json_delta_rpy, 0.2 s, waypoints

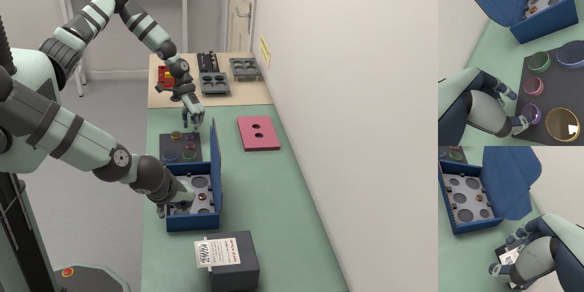R 488 -155 187, -20 4 -98, 67 73 -10, 22, tips 13 15 104, 13 63 105, 6 37 63, -9 34 55. L 425 350 51, -10 -15 -98, -81 58 -1, 17, tips 12 -18 104, 13 -60 105, 6 -37 63, -9 -33 56. Base. Camera 666 -789 878, -10 78 -61, 99 15 3

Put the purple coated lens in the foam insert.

{"right": {"position": {"x": -0.4, "y": -0.4, "z": 0.1}, "rotation": {"roll": 0.1, "pitch": 0.0, "yaw": 0.0}, "index": {"index_x": 0.0, "index_y": -0.8, "index_z": 0.3}, "middle": {"middle_x": 0.0, "middle_y": 0.0, "middle_z": 0.1}, "ring": {"ring_x": 0.0, "ring_y": 0.0, "ring_z": -0.1}}, "left": {"position": {"x": 0.0, "y": -1.2, "z": -7.0}, "rotation": {"roll": 0.2, "pitch": -0.2, "yaw": 0.1}, "thumb": {"thumb_x": 0.2, "thumb_y": -0.1, "thumb_z": 0.0}, "index": {"index_x": -0.1, "index_y": 0.2, "index_z": 0.0}, "middle": {"middle_x": 0.0, "middle_y": -0.1, "middle_z": 0.2}, "ring": {"ring_x": 0.0, "ring_y": 0.0, "ring_z": -0.3}}, "base": {"forward": 0.1, "left": 0.1, "turn_left": 0.0}}
